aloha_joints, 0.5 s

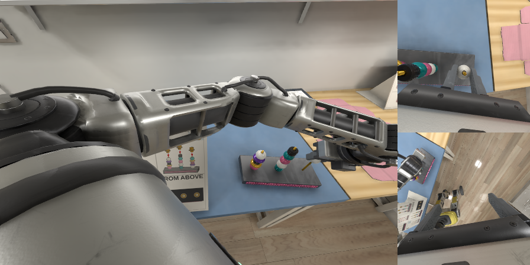R joints -9 137 38 86 -42 110 -154, 346 -312 523, 0 0 -100, 0 -100 0, 110. L joints 79 -9 -94 56 -122 86 100, 548 -47 113, 36 23 -91, 53 -85 0, 29. Torso joints 464. Base. Head 44 48. Camera 97 55 515, 48 47 -74, 70 -72 0
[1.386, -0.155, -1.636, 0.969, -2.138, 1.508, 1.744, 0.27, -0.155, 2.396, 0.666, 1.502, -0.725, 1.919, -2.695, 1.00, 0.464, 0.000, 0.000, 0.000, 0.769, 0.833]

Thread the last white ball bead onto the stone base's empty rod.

[1.273, -0.205, -1.699, 0.836, -2.193, 1.385, 1.739, 0.40, -0.155, 2.396, 0.666, 1.502, -0.724, 1.919, -2.694, 1.00, 0.464, 0.000, 0.000, 0.000, 0.767, 0.832]
